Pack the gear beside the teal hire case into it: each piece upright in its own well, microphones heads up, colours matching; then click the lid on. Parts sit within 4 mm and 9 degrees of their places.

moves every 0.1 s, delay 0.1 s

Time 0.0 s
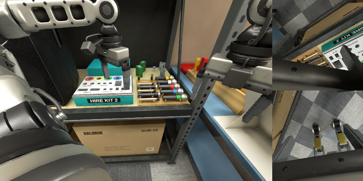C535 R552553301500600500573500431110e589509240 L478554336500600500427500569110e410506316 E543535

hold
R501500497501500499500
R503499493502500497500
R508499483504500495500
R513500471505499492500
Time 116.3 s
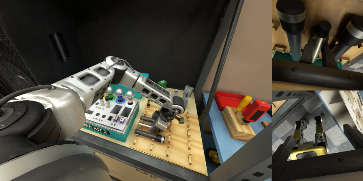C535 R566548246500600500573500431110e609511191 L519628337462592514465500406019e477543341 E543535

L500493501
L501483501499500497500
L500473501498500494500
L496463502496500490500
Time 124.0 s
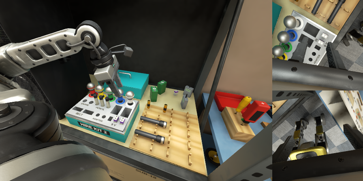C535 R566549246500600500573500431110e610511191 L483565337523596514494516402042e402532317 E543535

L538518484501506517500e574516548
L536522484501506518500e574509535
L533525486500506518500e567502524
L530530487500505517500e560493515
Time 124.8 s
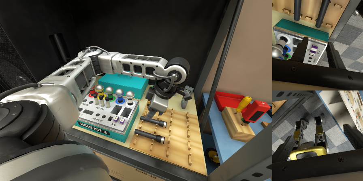C535 R566549246500600500573500431110e610511191 L514589324468593516470506405042e468535343 E543535

L518539495500504515500e554493488
L516540497500502510500e543503488
L515538498501500504500e530513490
L511530499501499501500
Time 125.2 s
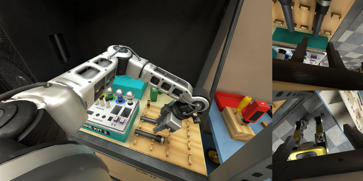C535 R566550246500600500573500431110e609511191 L521607323451585518465500406042e487536338 E543535

L506519500
L503508500
hold
hold
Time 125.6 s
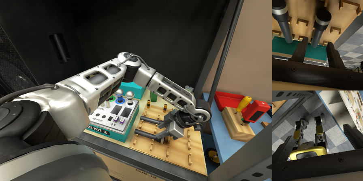C535 R566549246500600500573500431110e610511191 L524614322450585518466500406042e490539336 E543535

L496506501
L492514503
L488520504499500500500
L486523504
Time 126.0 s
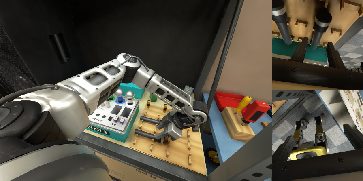C535 R566549246500600500573500431110e610511191 L522616323450585518466500406042e488540337 E543535

L487522504
L489518504
L493512503
L496507501
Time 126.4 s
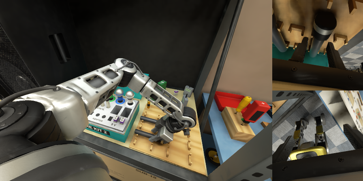C535 R566549246500600500573500431110e610511190 L516626325450585518466500406042e485545338 E543535

hold
hold
L500500500500500500460
L500500500500500500460
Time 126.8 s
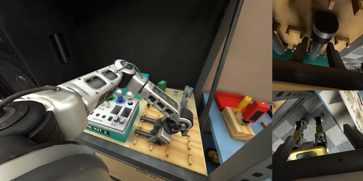C535 R566549246500600500573500431110e610511190 L516628325450585518466500406041e484545338 E543535

L500500500500500500472
hold
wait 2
L500497500
L500493500
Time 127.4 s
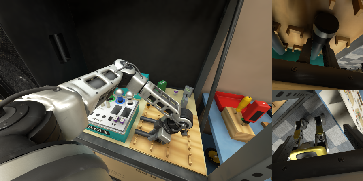C535 R566549246500600500573500431110e610511190 L516628325450585518466500406024e484545338 E543535

L500485500501498499500
L500477500502495497500
L500468501504491494500
L499463503507488491500
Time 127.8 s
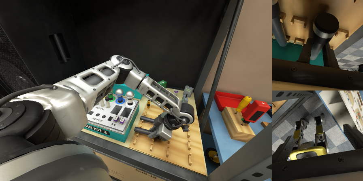C535 R566549246500600500573500431110e610511190 L515618325454587517473505404024e480540340 E543535

L497462504508487490500
L494463505507486490500
L492463507508486490500
L490463509508486490500e470479502
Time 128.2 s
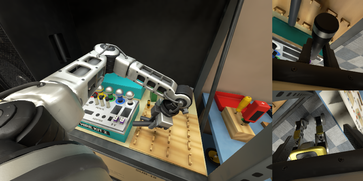C535 R566549246500600500573500431110e610511190 L514603327463591519493517402024e471533342 E543535

L488464510508487490500e469480500
L486465511509487490500e469483498
L484465512509487490500
L481466513509488490500
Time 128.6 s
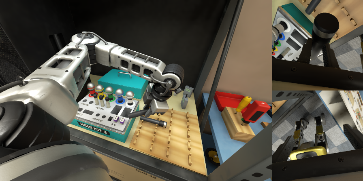C535 R566549246500600500573500431110e610511190 L507585333475593526520531407024e453523342 E543535

L478468514509488490500
L475469516510488490500
L472471516510488489500
L469474516510488489500
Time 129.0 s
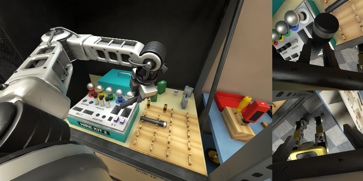C535 R566549246500600500573500431110e610511190 L498573339484593534539538416024e439522339 E543535

L466477517510489489500
L464481517510490489500
L461485517510490488500
L458488517510490488500
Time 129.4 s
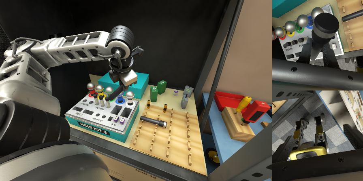C535 R566549246500600500573500431110e610511190 L482564346494589546559540430024e418528330 E543535

L456493517510491488500
L456497517510491487500e460544449
L455502516510491486500e468548442
L455506516510492486500e476547436
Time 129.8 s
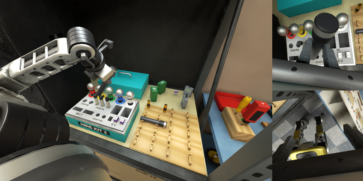C535 R566549246500600500573500431110e610511190 L460562355506579560578534448024e395550304 E543535

L454510516510493486500e486545432
L454514515510493486500e496543433
L456519515509493485500e505539438
L459521515508494485500
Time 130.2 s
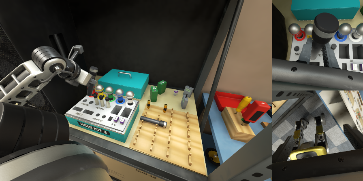C535 R566549246500600500573500431110e610511190 L442567361514569571588524459024e391564282 E543535

L469518513506495488500e502507460
L479514510504497491500e486469468
L484511508504498493500e479445473
L484511507504497492500e484445481
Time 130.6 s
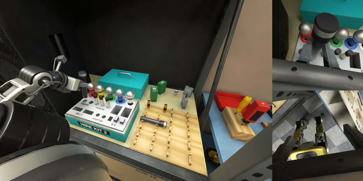C535 R566549246500600500573500431110e610511190 L430575367520560578593512467024e391566263 E543535

L483515510503498492500e490456493
L479523516502500492500e492460506
L479525519501501493500e494467517
L484519516500501496500e496478518
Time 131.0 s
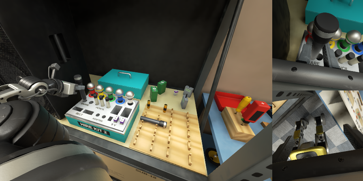C535 R566549246500600500573500431110e610511190 L421583372525554581595503469024e385546259 E543535

L492511510500501498500
L497504504
hold
L501500500
